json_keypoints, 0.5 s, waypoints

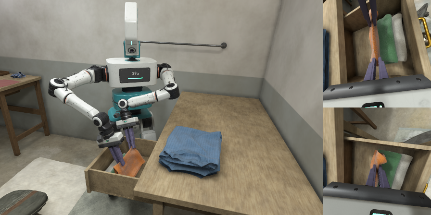R 541 -176 752, 20 30 -93, -51 -78 -36, 10. L 408 -88 756, 49 7 -87, -52 -77 -36, 10. Base. Camera 1424 -300 1432, -86 33 -38, 35 94 3
{"right": {"points": [517.1, -211.9, 864.1, 548.7, -164.1, 757.7, 533.5, -187.0, 747.0]}, "left": {"points": [349.1, -95.9, 859.5, 400.6, -99.4, 750.1, 416.4, -75.9, 761.0]}, "base": [0.0, 0.0, 0.000]}

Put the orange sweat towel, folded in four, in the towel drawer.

{"right": {"points": [510.8, -222.4, 847.6, 529.1, -195.0, 731.5, 515.3, -215.7, 727.2]}, "left": {"points": [341.0, -107.0, 842.4, 382.1, -126.5, 730.6, 396.2, -105.3, 735.0]}, "base": [0.0, 0.0, -0.001]}
